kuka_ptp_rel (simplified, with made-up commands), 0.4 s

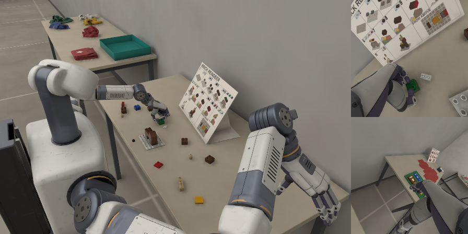R joints 134 65 -109 103 -106 111 -90, 498 -439 328, 0 0 -100, 42 -91 0, 96, tips 15 -12 123, 21 106 124, 4 106 125, -13 107 122, -28 104 102. L joints 54 78 -64 88 76 -43 11, 564 504 16, 0 0 -100, -100 3 0, 9, tips 18 -28 106, 18 -60 108, 7 -43 74, -10 -40 66, -22 -39 60. Torso joints 596. Base. Camera 25 -700 853, 39 75 -53, 88 -48 -2

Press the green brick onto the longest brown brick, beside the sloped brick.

R: PTP_REL {A1 -0.02, A2 -0.05, A3 -0.01, A4 -0.04, A5 0.01, A6 -0.01, A7 0.02}
L: PTP_REL {A1 0.00, A2 -0.04, A3 -0.01, A4 -0.08, A5 0.04, A6 0.00, A7 -0.06}
L: GRIP(0.0)
L: SET_thumb({thumb_x -0.1, thumb_y -1.8, thumb_z -1.4})
L: SET_index({index_x 0.2, index_y 1.9, index_z -2.2})
L: SET_middle({middle_x 0.0, middle_y 0.1, middle_z -2.7})
L: SET_ring({ring_x 0.1, ring_y -0.3, ring_z -2.6})
L: SET_little({little_x 0.8, little_y 0.0, little_z -3.1})
